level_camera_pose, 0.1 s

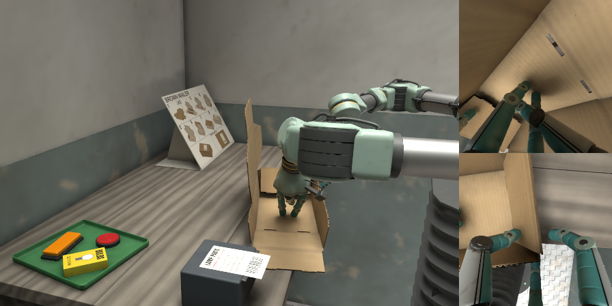R 249 414 1083, -33 94 8, 66 17 73, 51, tips 0 -35 147, 28 16 147, -28 16 147. L 160 443 919, 1 96 29, -32 28 -90, 29, tips 0 -33 130, 11 -12 155, -16 -8 156. Base. Camera 1286, 0 29 96, 100 0 0
R562603521467594508566517573051t500500500i500500500m500500500 L540611480501596529468528410029t500500500i500500500m500500500 B500500500

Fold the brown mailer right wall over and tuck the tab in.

R562604521467594508566517573051t500502500m499500500 L540611480501596529468528410032i508501502
